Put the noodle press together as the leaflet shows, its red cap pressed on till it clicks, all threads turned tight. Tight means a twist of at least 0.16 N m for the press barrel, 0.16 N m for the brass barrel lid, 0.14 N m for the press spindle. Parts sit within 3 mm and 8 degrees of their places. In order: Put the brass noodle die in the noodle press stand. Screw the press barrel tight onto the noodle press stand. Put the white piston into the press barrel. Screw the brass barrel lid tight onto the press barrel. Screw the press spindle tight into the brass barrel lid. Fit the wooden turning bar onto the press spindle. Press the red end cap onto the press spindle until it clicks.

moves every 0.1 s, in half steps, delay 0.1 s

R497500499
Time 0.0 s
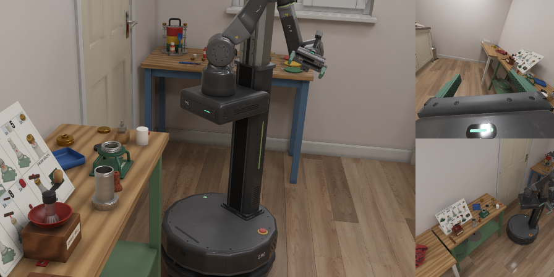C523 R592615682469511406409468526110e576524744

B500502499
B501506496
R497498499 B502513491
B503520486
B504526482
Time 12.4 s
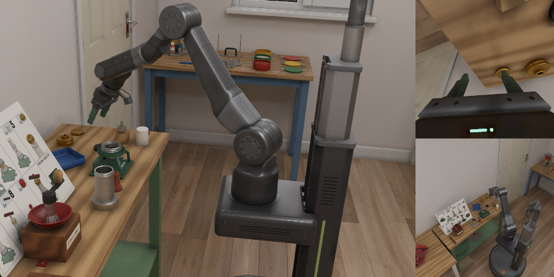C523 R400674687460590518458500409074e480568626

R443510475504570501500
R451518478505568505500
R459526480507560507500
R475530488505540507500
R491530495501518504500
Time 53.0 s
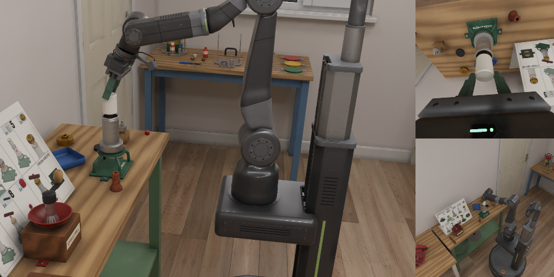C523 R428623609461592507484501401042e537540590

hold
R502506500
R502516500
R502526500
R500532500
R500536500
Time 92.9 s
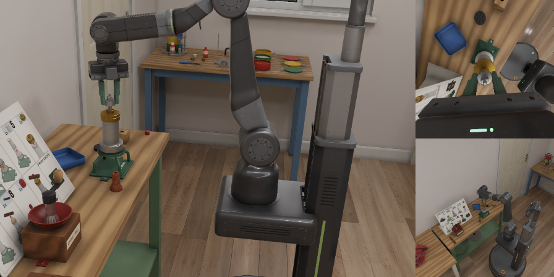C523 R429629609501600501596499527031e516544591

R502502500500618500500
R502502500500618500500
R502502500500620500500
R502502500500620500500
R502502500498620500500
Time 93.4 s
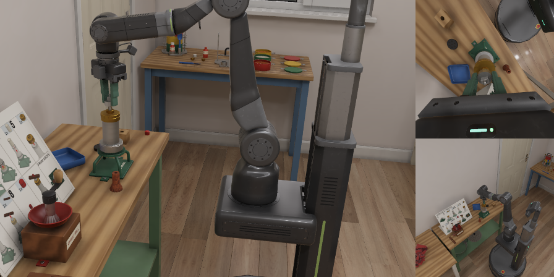C523 R430629609501600499567499426031e516544591

R502502500498620500500
R502502500500620500500
R502502500498618500500
R502502500498618500500
R502502500498620500500
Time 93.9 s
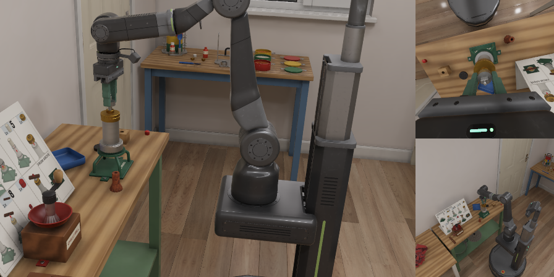C523 R430630609500600498464499407031e516543591

R502502500498620500500
R502502500500620500500
R502500500500620500500
R502500500498620502500
R502500500500618502500
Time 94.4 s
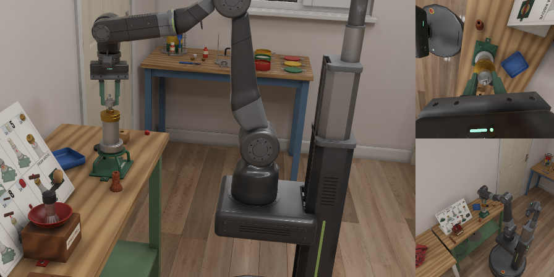C523 R429630609499600499400499491031e517543591

R502500500500618500500
R502500500500618500500
R502500500500618500500
R502500500500610500500
R502500500500570500500
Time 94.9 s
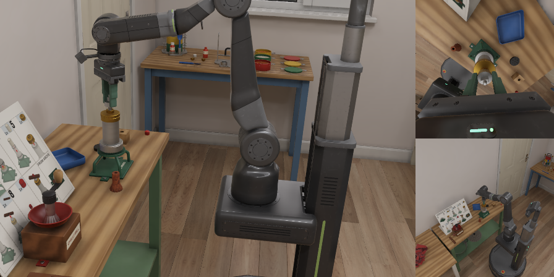C523 R429630609499600501448499585031e517543591

hold
R502500500500504500500
hold
R502500500500500500511
hold
hold
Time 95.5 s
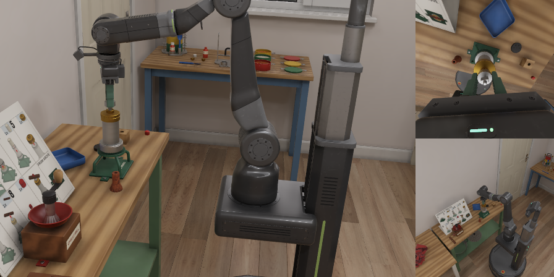C523 R429630609499600501476499597031e517543591

hold
hold
hold
R502500500500492500500
R502500500500450500500
R502498498500406500500
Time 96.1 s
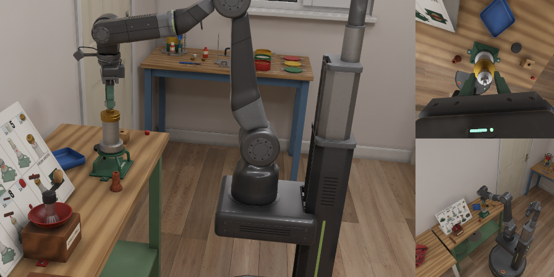C523 R429630609499600501476499597042e516543591

R502498498500386500500
R502498500500382500500
R502498500500382500500
R502498500500382500500
R502500500500382500500
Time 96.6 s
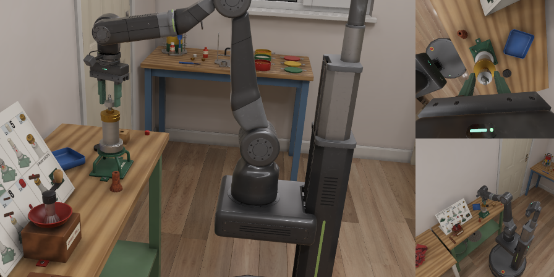C523 R429630609499600500405499530042e517543591

R502500500500382500500
R502498498500382500500
R500498500502382500500
R500498500502380500500
R502498500500380500500
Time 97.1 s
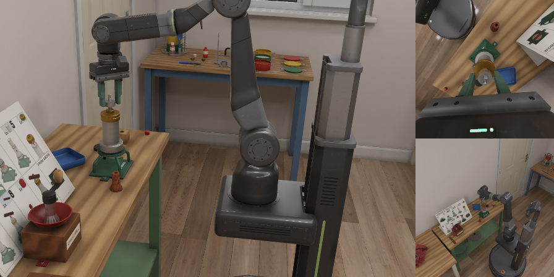C523 R430630609499600499430499428042e516543591

R502498500500382500500
R502500500502382500500
R502500498502382500500
R502498498500382500500
R502498500500382500500
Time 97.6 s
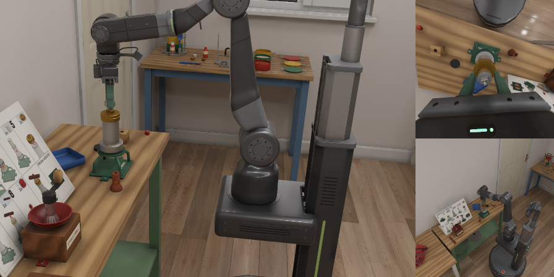C523 R430630609500600500534500406042e516543591

R502498500500382502500
R502500500500382502500
R502498500502382502500
R500498500502380500500
R502498500500388500460
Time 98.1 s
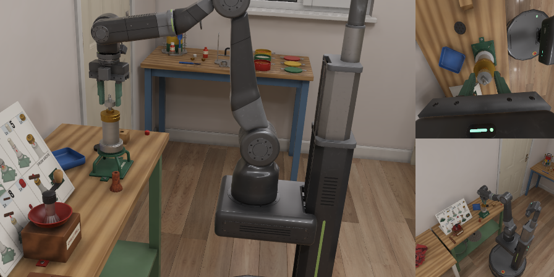C523 R430630609500600500599500488042e516543591

R502500500500432500460
R502500500500476502460
hold
R502498500500500500500
R502498500500500500490
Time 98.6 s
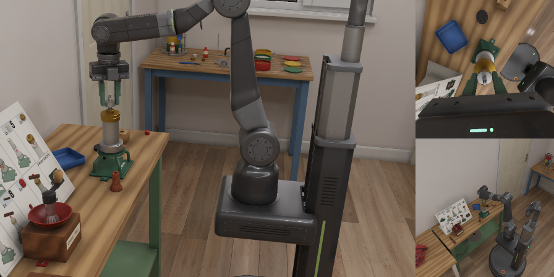C523 R429630609499600500592501540031e516543591

R502498500500508500490
R502498500500550500490
R502498500500594500500
R502498500500614500500
R502498500500618500500
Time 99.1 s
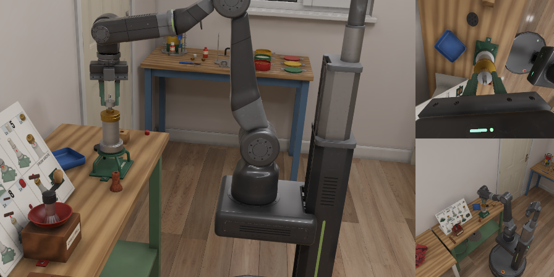C523 R429630609499600500600501505031e516543591

R502498500498618500500
R502498500498618500500
R502498500498618500500
R502500500498618500500
R502500500498620500500
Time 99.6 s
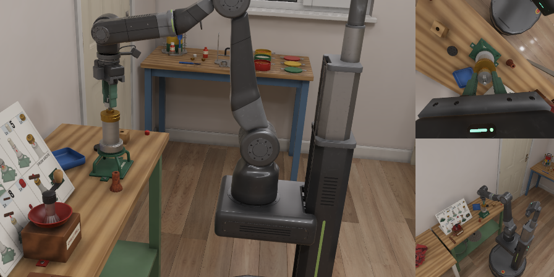C523 R429630609499600500550500413031e516543591

R502500500498620500500
R502500500498618500500
R502500500498618500500
R502500500498618500500
R502500500498618500500
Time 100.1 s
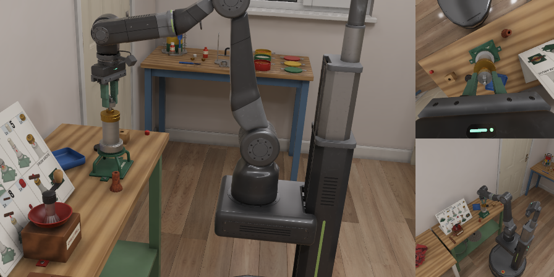C523 R429630609500600501444500417031e516543591

R502500500498618502500
R502500500500620502500
R502500500500620502500
R502500500500618502500
R502500500500618502500
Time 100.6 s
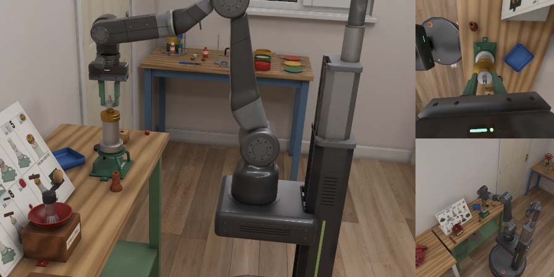C523 R429631609500600500401500513031e516543591

R502500500500618502500
R502500500500618500500
R502500500500610500511
R502500500500570502500
hold
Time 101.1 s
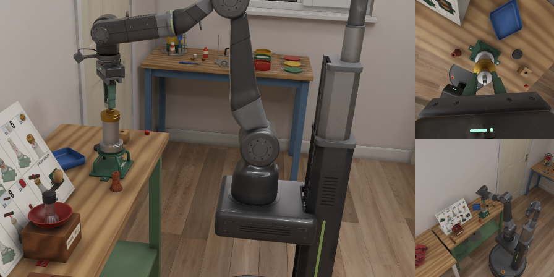C523 R429631609500600500465500594031e516543591

R502498500500504500500
hold
hold
R502500500500492500500
R502500498500450500500
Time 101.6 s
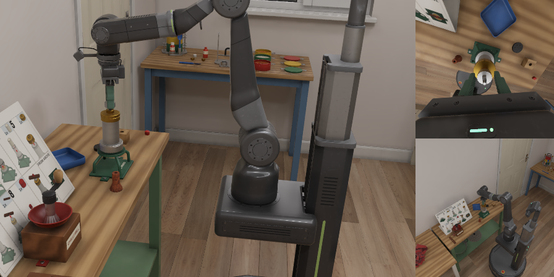C523 R430631609500600500476500597042e516543591

R500498498500406500500
R500498500500386500500
R502500500500382500500
R502500500500382502500
R502498500500382502500
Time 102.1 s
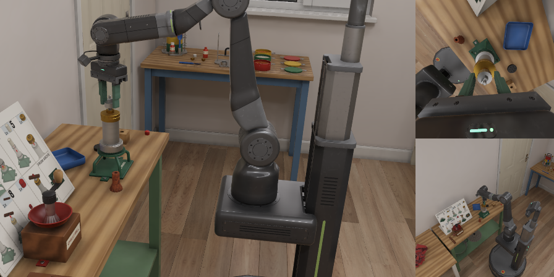C523 R429631609500600500414500550042e516544591

R502498500502382500500
R502498500502380500500
R502498500500380500500
R502498500500382500500
R502500500500382500500
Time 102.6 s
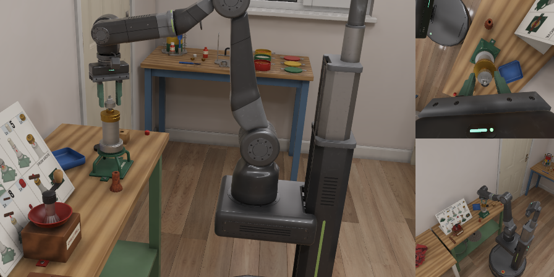C523 R430631609500600500417500444042e516543591

R502500498500382500500
R502500500500382500500
R500498500502382500500
R500498500502382500500
R502498498500382500500
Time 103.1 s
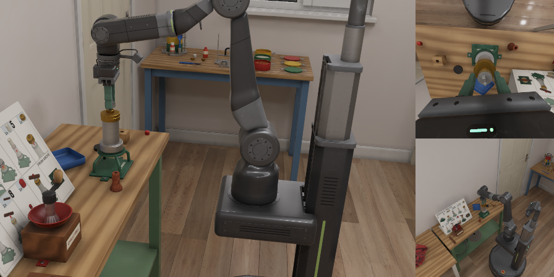C523 R429631609500600500512500401042e516543591

R502500500500382500500
R502498500500380502500
R502498500500380500500
R502498500502382500500
R500500500502382500500
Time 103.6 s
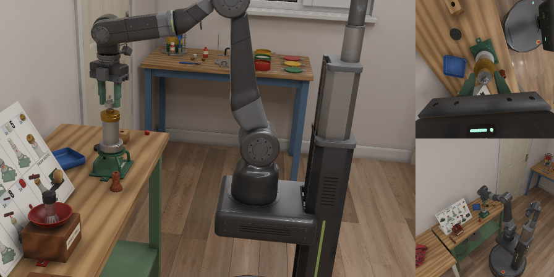C523 R430630609500600500595500467042e516543591

R502500500500390500460
R502500500500430500460
R502498500500476502460
hold
R502498500500500500500
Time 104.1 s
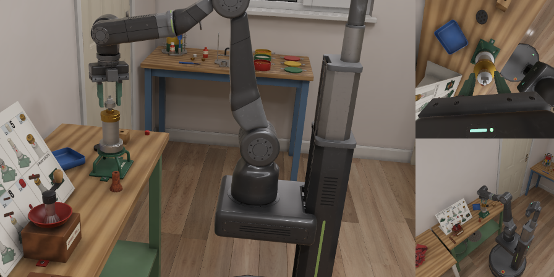C523 R429631609500600500591500541042e516543591

R502500500500500500490
R502500500500500500490
R502500500500500500490
hold
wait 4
R502500498500550500500
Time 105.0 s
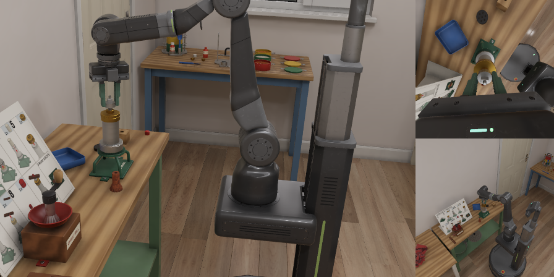C523 R429631609499600500591501541031e516543591

R502500500500598500500
R502500500498616500500
R502500500498618500500
R502500500498618500500
R502500500498618500500
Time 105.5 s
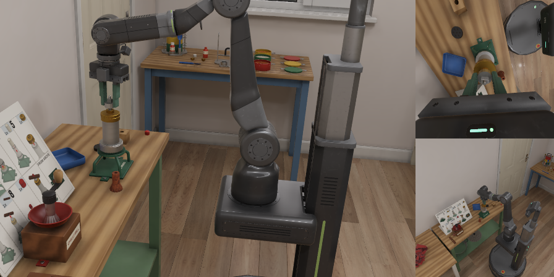C523 R429631609499600500588501453031e516543591

R502500500498620500500
R502500500498620500500
R502500500498618500500
R502500500498618500500
R502500500498618500500
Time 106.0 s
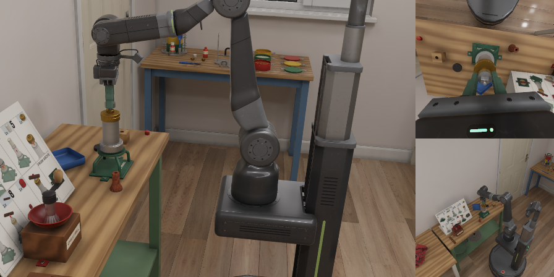C523 R429631609499600500508500400031e516543591

R502500500498618500500
R502500500498618500500
R502500500498618500500
R502500500498620502500
R502500500500620502500
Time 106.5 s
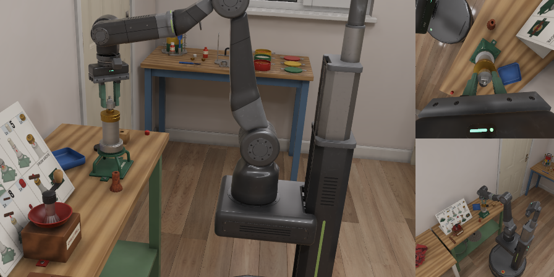C523 R429631609500600500409500458031e516544591

R502500500500618500500
R502500500500618500500
R502500500500618502500
R502500500500618502500
R502500500500618500500
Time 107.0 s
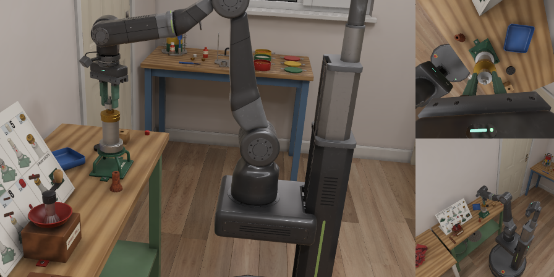C523 R429631609500600500422500563031e516543591

R502500500500610500511
R502500500500570500500
R502500500500526500500
hold
hold
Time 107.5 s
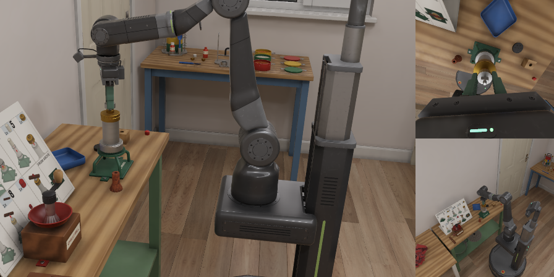C523 R429631609500600500476500597040e516544591

hold
R502498500500492500500
R502498500500450500500
R502500500500406502500
R502500498500386502500
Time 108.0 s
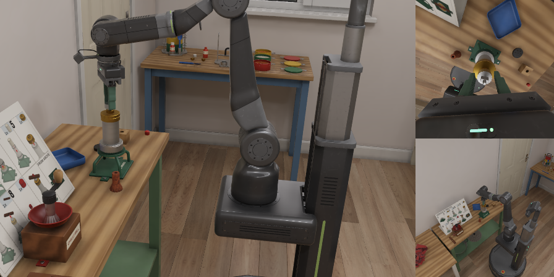C523 R429631609500600500452500588042e516544591

R502498498500382500500
R502498500500382500500
R502500500500382500500
R502500500502382500500
R502498500502380500500
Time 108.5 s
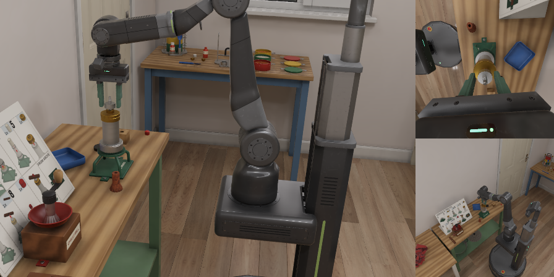C523 R430631609500600499400500508042e516543591

R502498500500380500500
R502498500500382500500
R500500500500382500500
R500500498500382500500
R502498500500382500500
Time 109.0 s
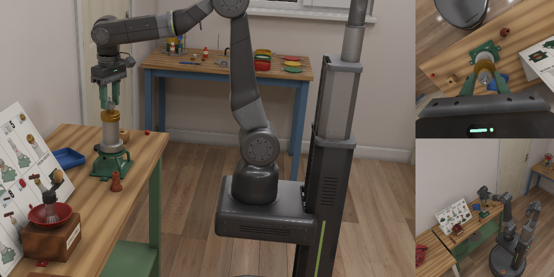C523 R429632609500600500459500409042e516544591

R502498500502382500500
R502498500502382500500
R502500498500382500500
R502498500500382500500
R502498500500382500500
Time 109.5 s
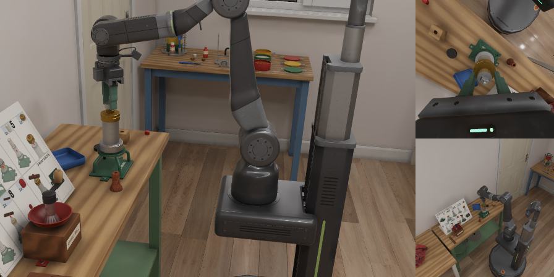C523 R430631609500600500563500422042e516544591

R502498500500380500500
R502500500500380502500
R500500500500382502500
R502498500500390500460
R502498500502430500460
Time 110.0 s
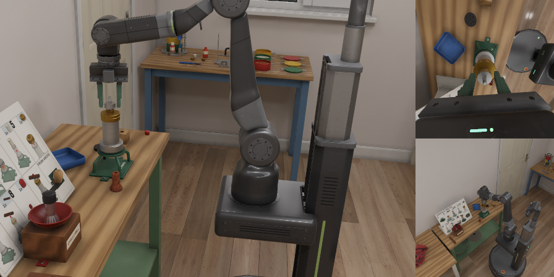C523 R429631609500600499598500522042e516543591

R502498500502476500460
R502500498500496500500
hold
R502500500500500500469
R502500500500510500500
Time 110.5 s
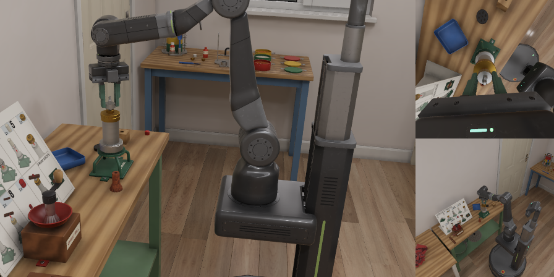C523 R429631609500600500591500542031e516543591

R502500500500550500500
R502500500498594500500
R502500500498614500500
R502500500500618500500
R502500500500618500500
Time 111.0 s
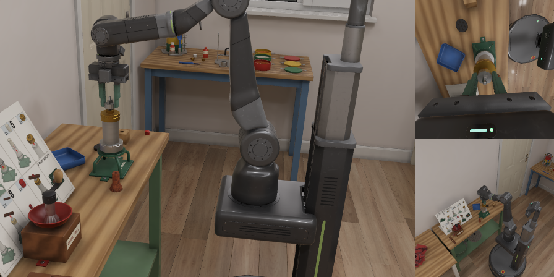C523 R429631609500600500597500474031e516544591

R502500500500618500500
R502500500500618500500
R502500500500618500500
R502500500500620500500
R502500500500620500500
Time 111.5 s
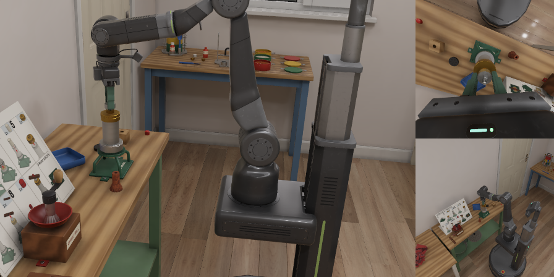C523 R429632609500600500520500402031e516544591

R502500500498618500500
R502500500498618500500
R502500500500618500500
R502500500500618500500
R502500500498618500500
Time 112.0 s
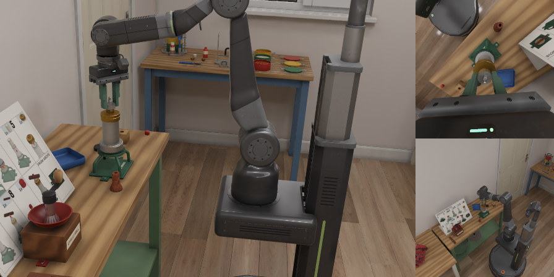C523 R429632609500600500421500439031e515544591

R502502500500618502500
R502502500500620500500
R502502500500620500500
R502502500500618502500
R502502500500618500500
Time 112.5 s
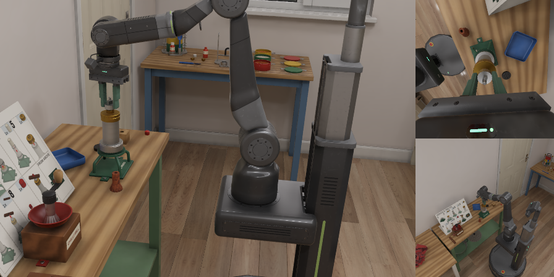C523 R429632609500600500410500544031e515544591

R502502500500618500500
R502502500500610500500
R502500500500570500500
hold
hold
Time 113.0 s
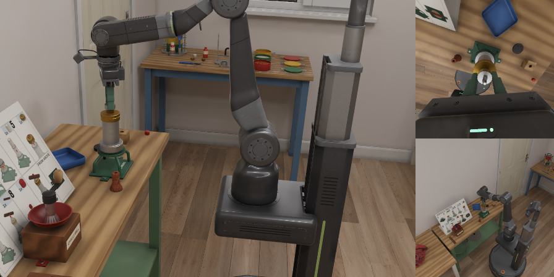C523 R429632609500600500474500597031e515544591

hold
R502500500500500500511
hold
hold
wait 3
R502500498500474502500
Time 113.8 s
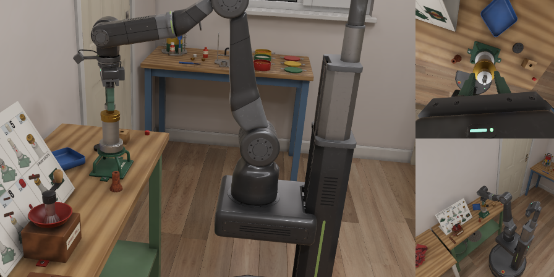C523 R430632609500600500475500597042e515544591

R502500498500428502500
R502498500500396500500
R500498500500386500500
R500498500500384500500
R502498500500384500500
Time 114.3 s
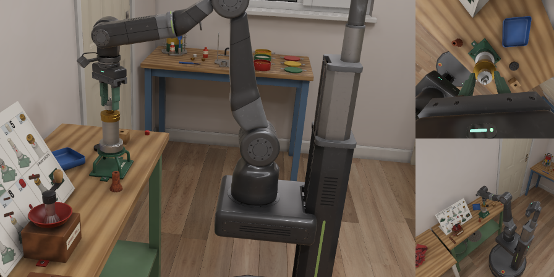C523 R430632609500600500427500568042e516544591

R502500500500384500500
R502500500500382500500
R502498500502382500500
R502498500502384502500
R502498498500384500500
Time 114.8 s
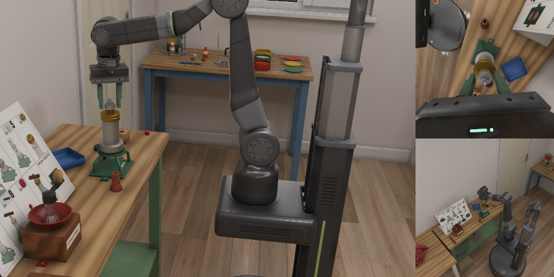C523 R429632609500600500410500456042e515544591

R502500500500384500500
R500500500500384500500
R502498500500384500500
R502498500500384500500
R502498500502384500500
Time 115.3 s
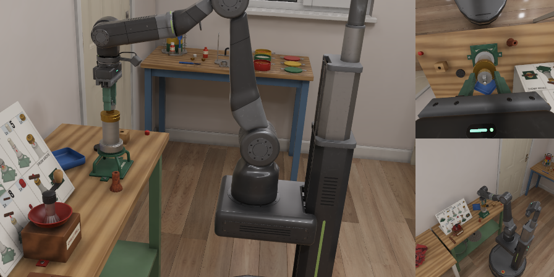C523 R429632609500600500497500400042e515544591

R502500500502384500500
R502500498500384500500
R502498500500384500500
R502498500500384500500
R502498500500384500500
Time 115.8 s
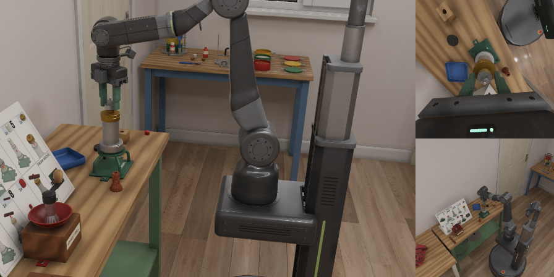C523 R430632609500600500587500451042e515544591

R500500500500384502500
R500500500500382502500
R502498500502382500500
R502498500502410500460
R502498498500456500460
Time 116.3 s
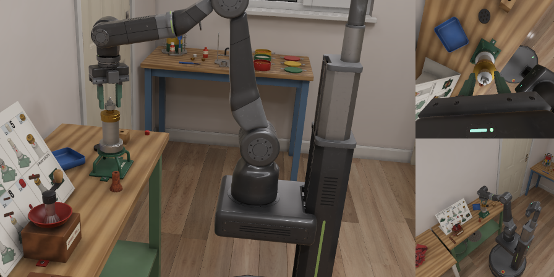C523 R429632609500600500583500555042e515544591

R502500498500490500460
R502500500500500500500
R502498500500500500461
hold
R502498500500528500500
